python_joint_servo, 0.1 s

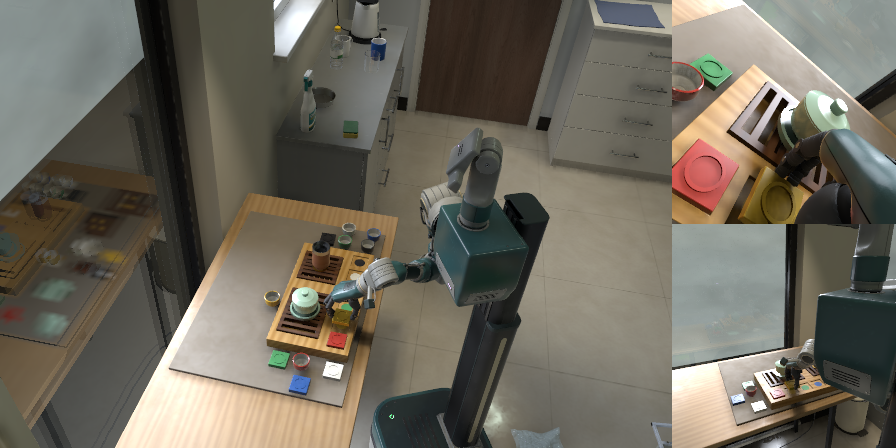R joints -16 13 -24 141 -25 -97 45, 337 -133 84, 1 -1 -100, 90 -44 1, 46, tips 15 16 124, 23 77 125, 6 77 125, -10 43 56, -22 42 51. Torso joints 714. Base. Camera 703 1066 1538, -20 -73 -66, -97 23 4
arm.servo_j([-0.276, 0.223, -0.410, 2.464, -0.435, -1.692, 0.782])
arm.gripper.move(0.046)
arm.move_thumb(0.015, 0.016, 0.124)
arm.move_index(0.023, 0.077, 0.125)
arm.move_middle(0.006, 0.077, 0.125)
arm.move_ring(-0.010, 0.043, 0.056)
arm.move_little(-0.022, 0.042, 0.051)
torso.move(0.714)
base.move(0.000, 0.000, 0.000)

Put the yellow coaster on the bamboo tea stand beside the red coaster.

arm.gripper.move(0.032)
arm.move_thumb(0.016, 0.041, 0.119)
arm.move_index(0.022, 0.063, 0.123)
arm.move_middle(0.006, 0.064, 0.121)
arm.move_little(-0.021, 0.041, 0.051)
